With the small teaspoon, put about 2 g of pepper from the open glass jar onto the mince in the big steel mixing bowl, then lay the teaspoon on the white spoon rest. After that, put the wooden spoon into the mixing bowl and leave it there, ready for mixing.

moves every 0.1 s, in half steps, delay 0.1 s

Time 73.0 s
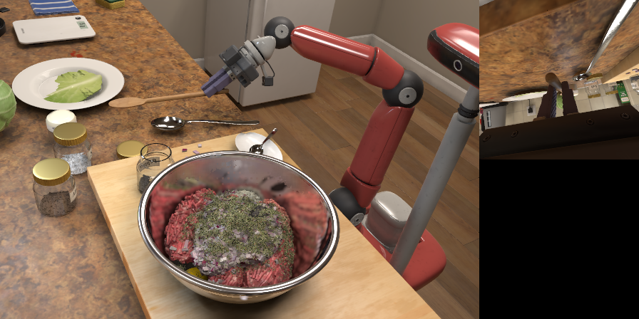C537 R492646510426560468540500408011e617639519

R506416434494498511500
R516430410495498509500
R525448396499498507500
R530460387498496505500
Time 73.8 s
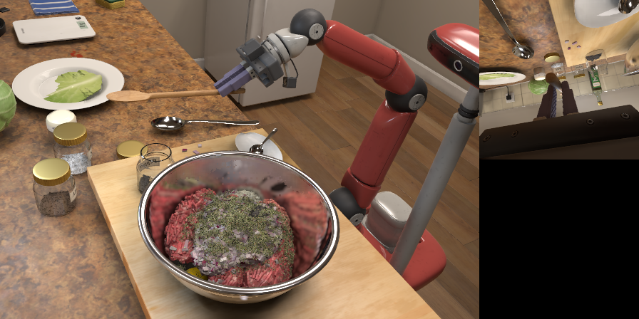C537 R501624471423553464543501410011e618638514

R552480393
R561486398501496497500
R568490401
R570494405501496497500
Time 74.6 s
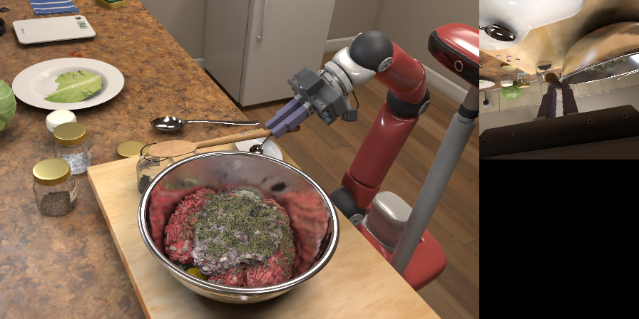C537 R525620432427556462546500411011e616637506

R538504462509498481500
R532504473510498478500
R524504481510498478500
R515504489510500483500
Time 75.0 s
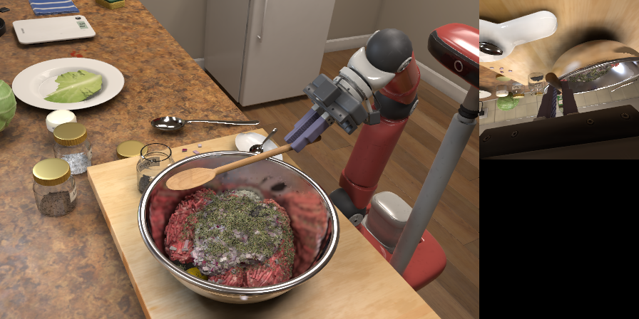C537 R534621422436569466547500412011e607636501

R507504495509500485500
R504504498507500486500
R501504502505500487500
R501502502504500489500
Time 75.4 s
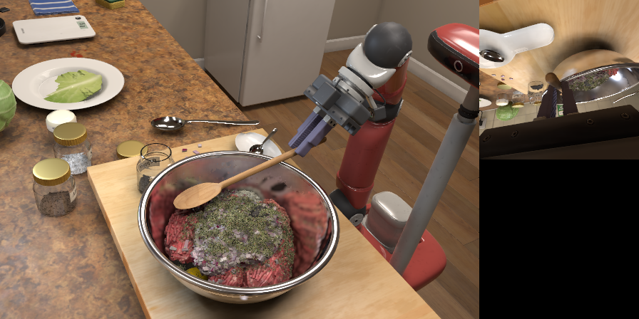C537 R536622421444578470547500412011e596636496

R499502503505500491500
R499504503
hold
hold
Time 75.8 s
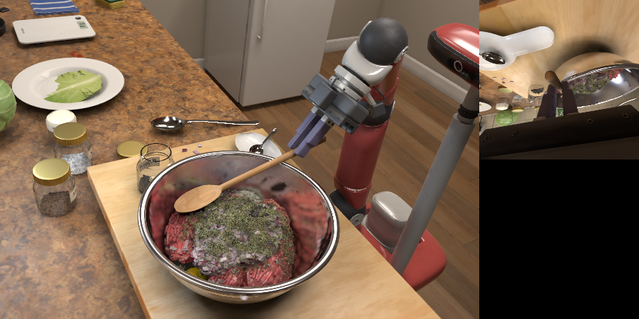C537 R536622421448581472547500412011e591637493

hold
R500502504502500499513
hold
hold
hold
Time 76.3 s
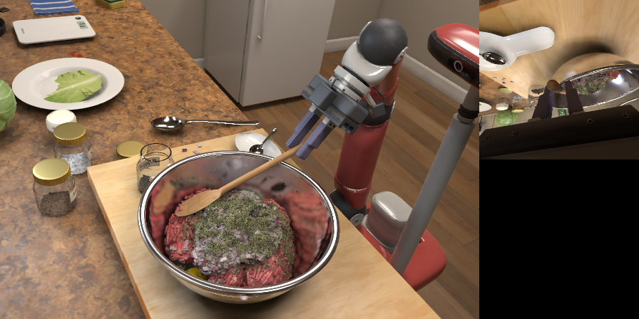C537 R536622421448581472547500412024e591637493

R506496504
R515492509498500501500
R523486514497500503500
R533480521498500505500
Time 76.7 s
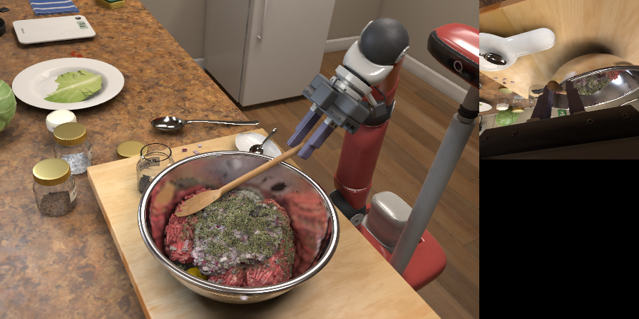C537 R537622421448581472547500412024e592636494

R538478523498500505500
R541480524496500506500
R542482526496500506506
R544482527496500506500
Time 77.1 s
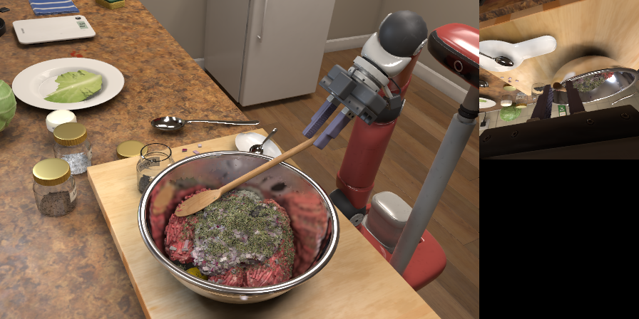C537 R543619425446579471547500412024e599636497

R548484530496500506512
R555488533496500506500
R549492529e542506528
R527496517e509502520
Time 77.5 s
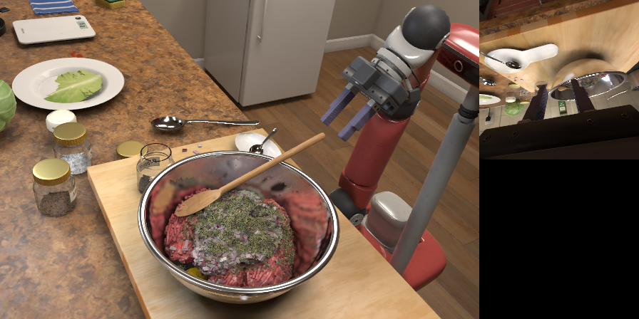C537 R554615431442575469547500412042e610636503

R502500506500500500500e488498512
Re482498508
R498500501
Re483498505
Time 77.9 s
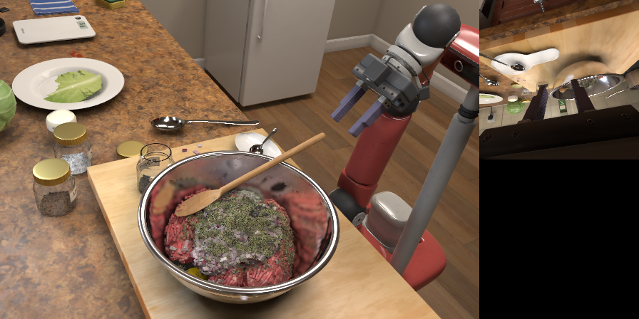C537 R558615433441574468547500412042e610636506

hold
Re483498505
R509498507500500500513
R532498519499500503500
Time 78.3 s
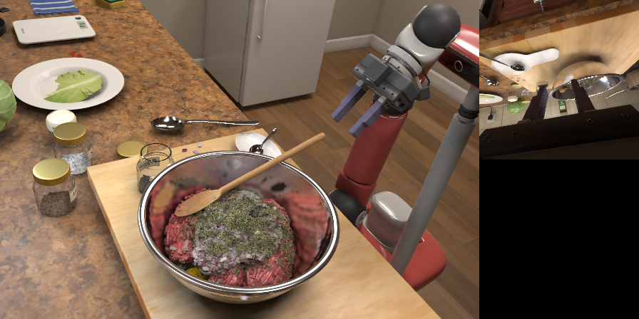C537 R558615433441574468547500412042e608636507

R542496526498500505500e514504533
R528496519e500502526
Re489500509
hold
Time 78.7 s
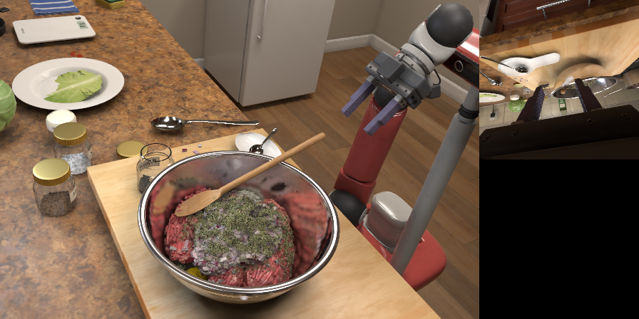C537 R564614436439572467547500412055e609637512

R503500501500500500505e490500502
R510498509
R516498511498500501500
hold
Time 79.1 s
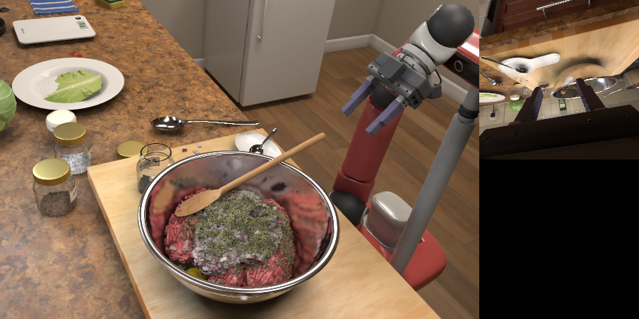C537 R565614436439572468547500412060e607636513

hold
hold
hold
hold
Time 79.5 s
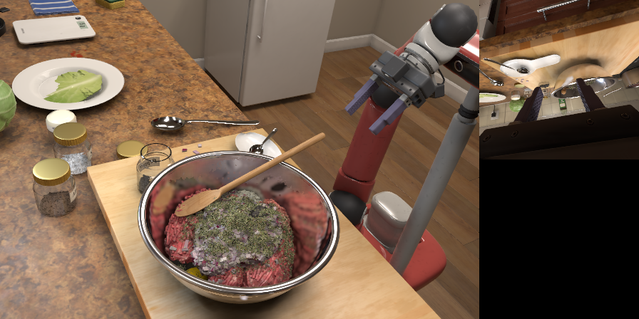C537 R566614437439572467547500412060e608637514

hold
hold
hold
hold
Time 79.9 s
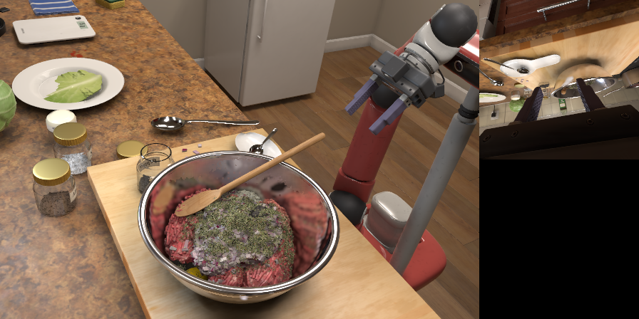C537 R566614437439572467547500412060e608637514

hold
hold
hold
hold
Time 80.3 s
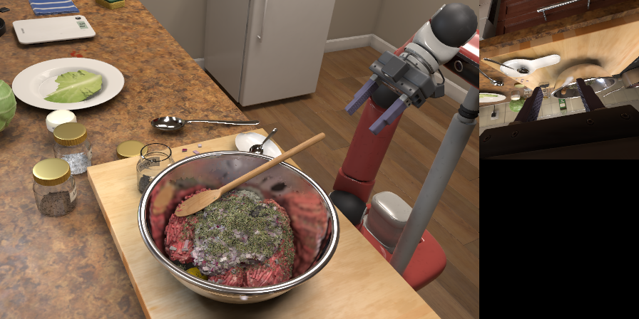C537 R566614437439572467547500412060e608637514

done
